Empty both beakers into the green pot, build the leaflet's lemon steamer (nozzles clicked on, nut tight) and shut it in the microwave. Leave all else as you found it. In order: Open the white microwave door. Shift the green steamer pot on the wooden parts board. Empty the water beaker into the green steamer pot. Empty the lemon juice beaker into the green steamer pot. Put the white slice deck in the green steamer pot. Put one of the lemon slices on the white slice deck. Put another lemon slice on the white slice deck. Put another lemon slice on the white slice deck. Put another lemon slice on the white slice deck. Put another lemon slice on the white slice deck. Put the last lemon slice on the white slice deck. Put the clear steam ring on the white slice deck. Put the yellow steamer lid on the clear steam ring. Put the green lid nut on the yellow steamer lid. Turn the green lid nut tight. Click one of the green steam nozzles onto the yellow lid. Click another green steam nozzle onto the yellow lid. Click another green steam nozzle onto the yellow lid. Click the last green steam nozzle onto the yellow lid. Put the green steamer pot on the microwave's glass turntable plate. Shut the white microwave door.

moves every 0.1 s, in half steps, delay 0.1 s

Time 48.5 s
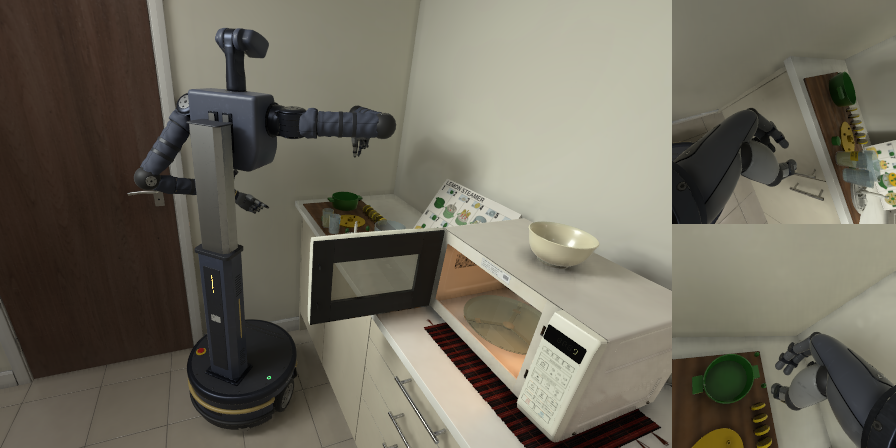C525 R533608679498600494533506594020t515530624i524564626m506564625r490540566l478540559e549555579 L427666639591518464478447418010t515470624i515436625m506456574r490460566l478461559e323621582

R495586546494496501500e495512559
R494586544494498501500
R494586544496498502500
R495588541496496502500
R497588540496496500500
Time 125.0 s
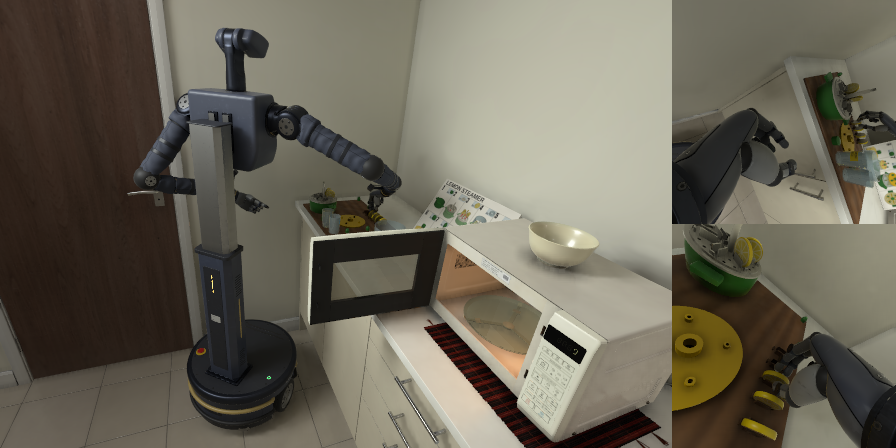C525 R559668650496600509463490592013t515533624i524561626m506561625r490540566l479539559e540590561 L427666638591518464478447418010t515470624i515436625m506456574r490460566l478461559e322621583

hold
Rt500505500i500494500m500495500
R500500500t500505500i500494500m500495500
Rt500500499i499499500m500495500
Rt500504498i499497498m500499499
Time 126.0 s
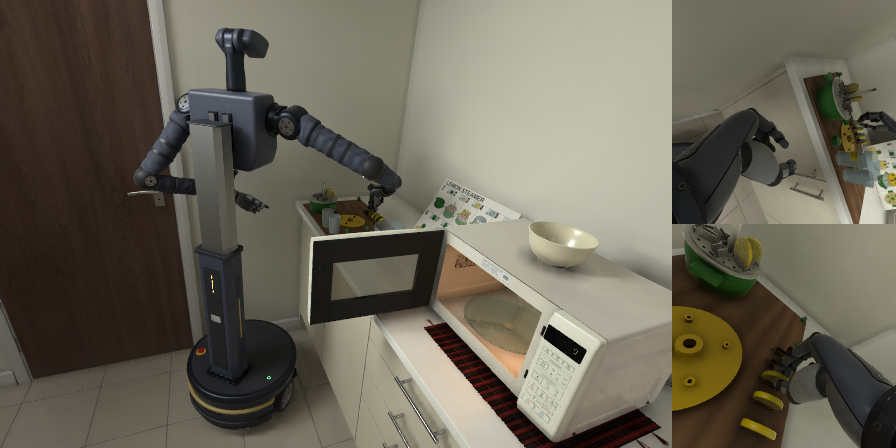C525 R559667650497600509463490592002t515538624i524555625m506556625r490540563l479539557e540590560 L427666639591518464478447418010t515470624i515436625m506456574r490460566l478461559e322621583

R480450504502504495500l500500498
R462436509502508492500r500500497l500500498
R442428515501510488500
R430428517501512486500r500501497l500501498
R428428518503512485500
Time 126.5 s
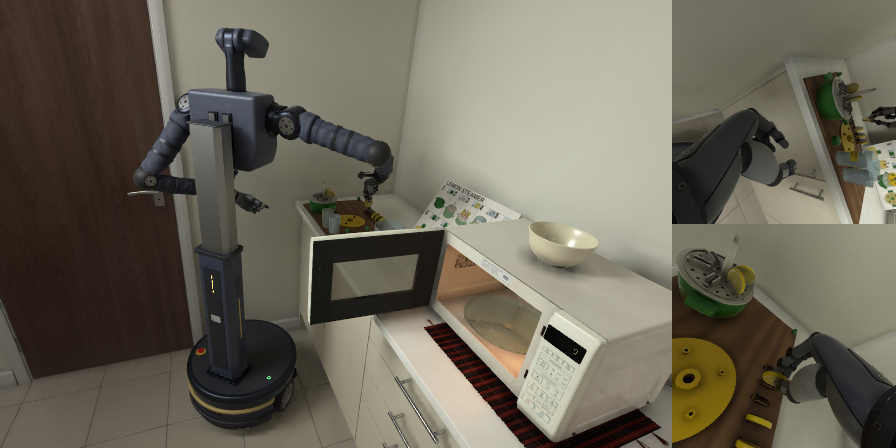C525 R550652653505599510468492594002t515538624i524555626m507556625r491540559l479540554e544576555 L427666638591518464478447418010t515470624i515436625m506456574r490460566l478461559e322621583

R425432517504512486500
R426430519502512487500r499501498l500501499
R426432519501514486500
R424436520502516483500
R417448524503516480500
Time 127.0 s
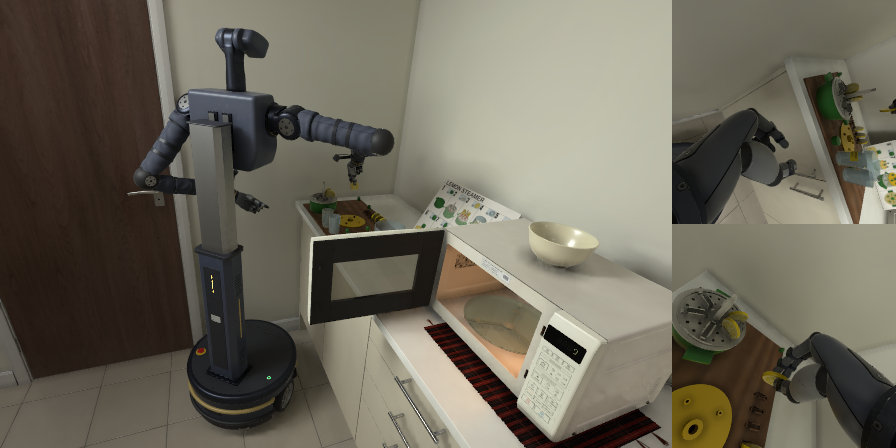C525 R528631658523597511480494598002t515538624i524555626m507556625r490541556l478541552e545567555 L427666638591518464478447418010t515470624i515436625m506456574r490460566l478461559e322621583

R408468527502518478500t502511496r500502499l500501499
R401486528501520477500
R396496530500520475500e449652620
R392502531498520476500
R390504531496518475500
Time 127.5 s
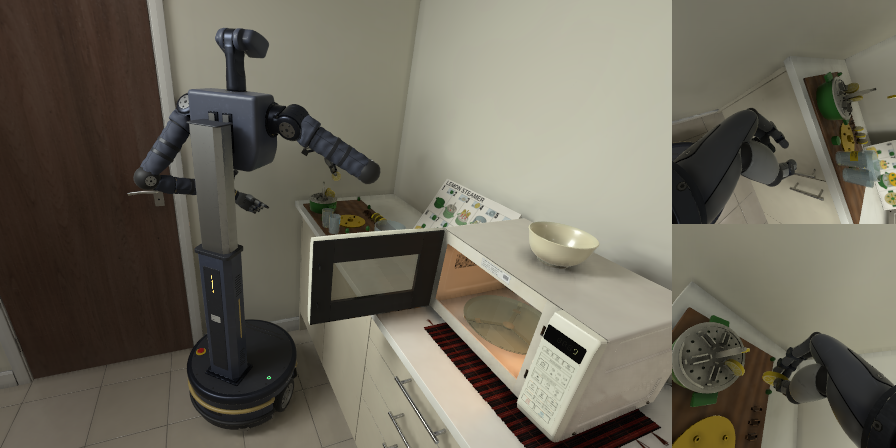C525 R505626665542591507495495600002t515538624i524555626m507556625r490543556l478542551e539597573 L427666638591519464478447418010t515470624i515436625m506456574r490460566l478461559e322621583

R397510528494518476500
R415528523496514480500
R440550514497510486500
R469574505498506492500
R491584500e490516481
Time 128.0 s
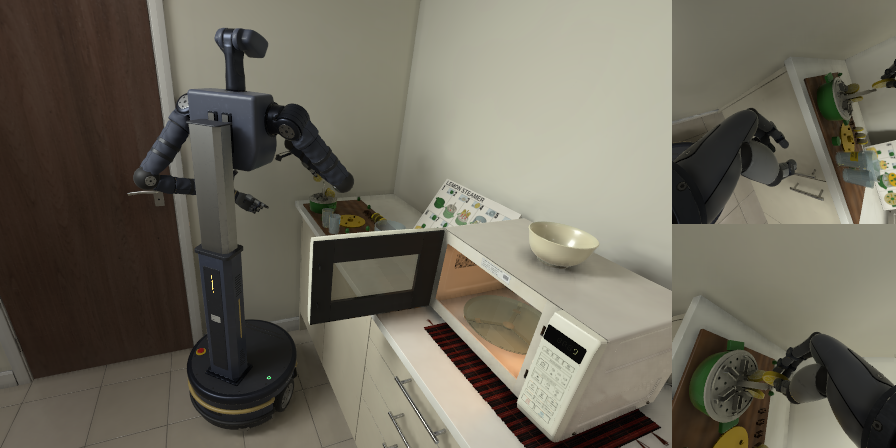C525 R484634671557582498508497600002t515538624i524555626m507556625r490543555l478542551e517618602 L427666639591518464478447418010t515470624i515436625m506456574r490460566l478461559e322621583

R499568498
R502544499500498500500
R500520500
hold
hold
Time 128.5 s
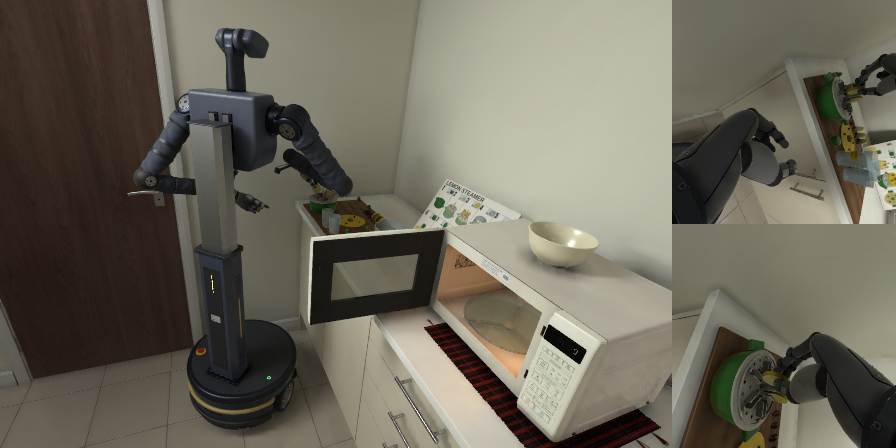C525 R484647671558582498508497600002t515538624i524555626m507556625r490543555l478542551e515621598 L427666639591518464478447418010t515470624i515436625m506456574r490460566l478461559e322621583

R500500500
R500502500500502500500
R498506501502506499500
R496510502503508501500
R496512502
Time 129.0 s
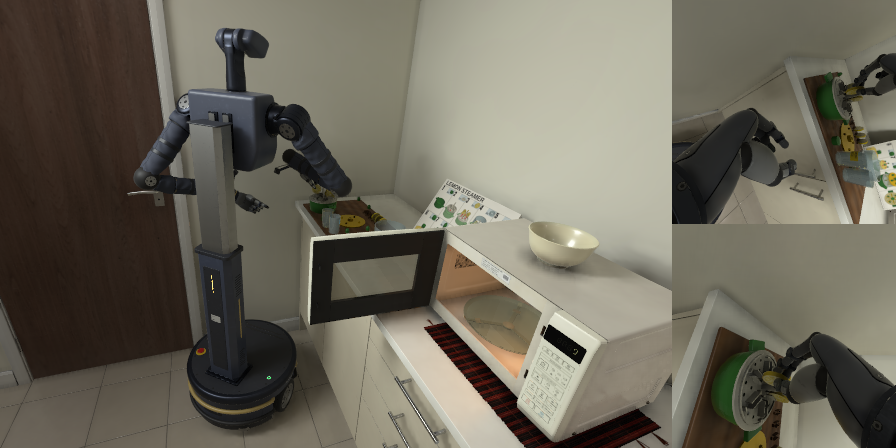C525 R483648671558582497511497599002t515538624i524555626m507556625r490543555l478542551e515621598 L427666638591518464478447418010t515470624i515436625m506456574r490460566l478461559e322621583

R498514501
R500518500
R500518500
R502514499
R500508500502500499500
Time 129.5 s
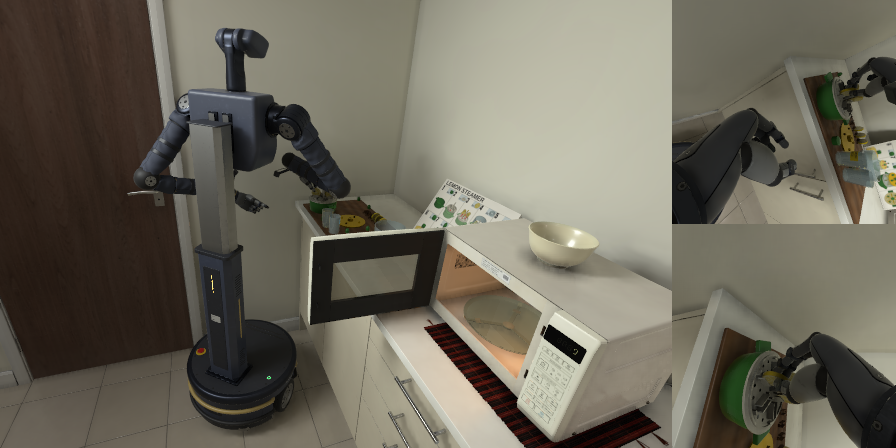C525 R483652671557582496512496599002t515538624i524555626m507556625r490543555l478542551e513623597 L427666638591518464478447418010t515470624i515436625m506456574r490460566l478461559e322621583

hold
hold
Rt502510497i499495498m499495498
Rt501504499i500498499m499498499
Rt500499500i500501500m500501500
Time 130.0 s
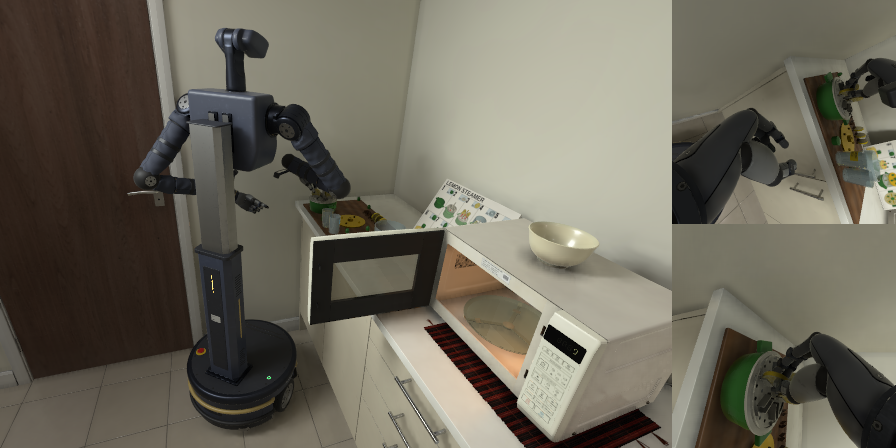C525 R483653671558582497512496599003t515538624i524555626m506556625r490543555l478542551e513623596 L427666638591518464478447418010t515470624i515436625m506456574r490460566l478461559e322621583

Rt500498500i500502500m501502500
Rt500497500i499503500m501503500
Rt500496500i500504500m500504500
Rt500497500i500504500
Ri500503500r500499502l500499501
